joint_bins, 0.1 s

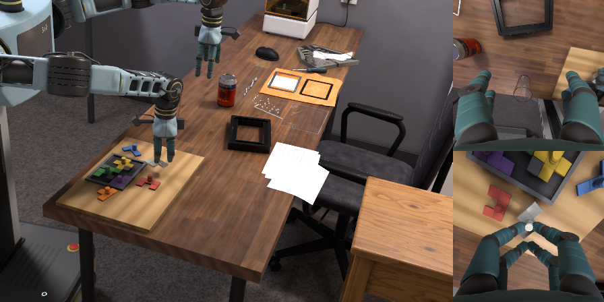R joints 101 16 -115 82 104 -71 -48, 505 -49 816, 0 0 -100, -32 95 0, 8, tips 19 -11 131, 19 13 130, -19 5 130, -19 -7 130. L joints 105 39 -92 71 99 -101 123, 561 247 990, 0 0 -100, 0 -100 0, 112, tips 19 66 131, 19 -66 131, -19 -66 131, -19 66 131. Torso joints 605. Base. Camera 839 -1372 1659, -10 85 -51, 98 17 9

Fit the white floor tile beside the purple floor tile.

131 131 129 133 128 126 128 0 128 128 128 128 128 128 128 128 128 128 128 128 128 128 128 128 128 128 128 255 128 128 128 128 128 128 128 128 128 128 128 128 128 128 128 128
